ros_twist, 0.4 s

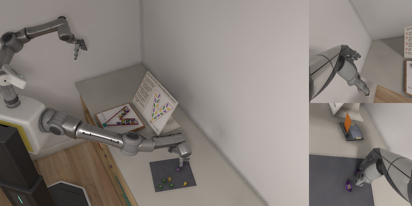R 335 -876 20, -21 2 -98, 97 -9 -21, 1, tips 18 38 122, 19 63 123, 7 47 76, -10 43 68. L 672 -54 492, 0 0 -100, -100 0 0, 104, tips 9 10 133, 25 -112 135, 6 -113 135, -11 -113 131. Base. Camera -747 -995 1547, 70 20 -68, 29 -96 1

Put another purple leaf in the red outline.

right_twist: {linear: {x: 0.021, y: 0.061, z: 0.066}, angular: {x: 0.02, y: -0.05, z: 0.28}}
right_gripper: {position: 0.000}
right_thumb: {thumb_x: 0.000, thumb_y: 0.000, thumb_z: 0.000}
right_index: {index_x: 0.000, index_y: 0.000, index_z: 0.000}
right_middle: {middle_x: 0.000, middle_y: 0.000, middle_z: -0.004}
right_ring: {ring_x: 0.000, ring_y: 0.002, ring_z: -0.002}
left_twist: {linear: {x: 0.000, y: 0.000, z: 0.000}, angular: {x: 0.00, y: 0.00, z: 0.00}}
left_gripper: {position: 0.104}
left_thumb: {thumb_x: 0.000, thumb_y: 0.000, thumb_z: 0.000}
left_index: {index_x: 0.000, index_y: 0.000, index_z: 0.000}
left_middle: {middle_x: 0.000, middle_y: 0.000, middle_z: 0.000}
left_ring: {ring_x: 0.000, ring_y: 0.000, ring_z: 0.000}
cmd_vel: {linear: {x: 0.000, y: 0.000}, angular: {z: 0.000}}
